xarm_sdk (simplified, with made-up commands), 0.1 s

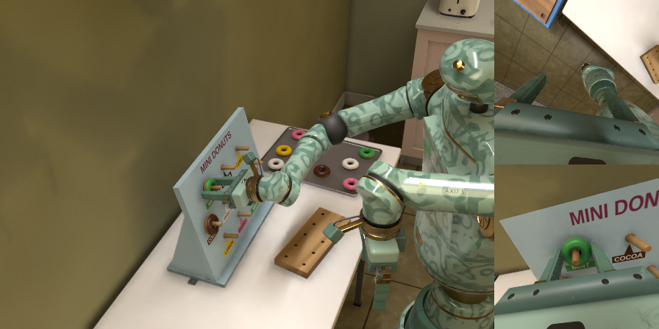R 682 -120 250, 88 -39 -27, -41 -91 0, 51. L 359 386 434, 0 0 -100, 0 -100 0, 110. Base. Camera 567 1164 1279, 1 -80 -60, -100 1 -4
right.set_servo_cartesian([682.2, -120.4, 249.6, 179.3, -74.5, -23.4])
right.set_gripper_position(393)
left.set_servo_cartesian([359.3, 386.3, 434.2, -180.0, 0.0, 0.0])
left.set_gripper_position(850)
base.move(0.0, 0.0, 0.0)

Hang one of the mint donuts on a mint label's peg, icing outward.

right.set_servo_cartesian([683.9, -121.0, 249.6, 179.3, -74.5, -23.4])
right.set_gripper_position(390)
left.set_servo_cartesian([359.4, 386.4, 434.1, -180.0, 0.0, 0.0])
base.move(0.2, 0.0, 0.0)
